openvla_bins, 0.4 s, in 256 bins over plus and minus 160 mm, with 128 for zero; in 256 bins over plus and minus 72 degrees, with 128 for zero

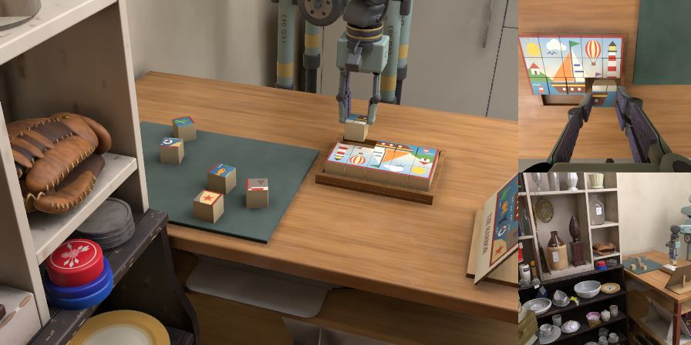R 188 -114 1257, 1 86 52, -94 -17 31, 37. Base. Camera 657, -1 -86 -52

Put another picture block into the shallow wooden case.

127 145 138 128 128 128 69 128 128 128
